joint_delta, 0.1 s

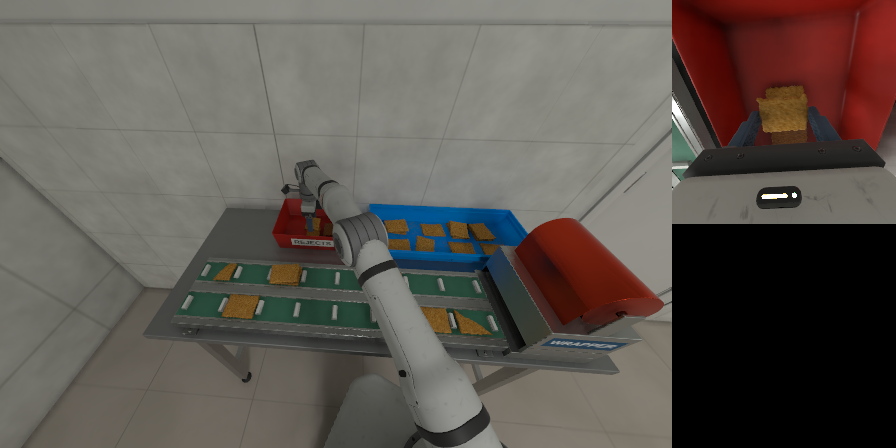R joints -52 67 36 0 78 117, 518 595 76, -1 0 -100, 90 43 -1, 69. Torso joints 490. Base. Head 29 44. Camera -5 191 686, 63 36 -69, 49 -87 0

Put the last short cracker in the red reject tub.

R500512516500471500498 B500500500
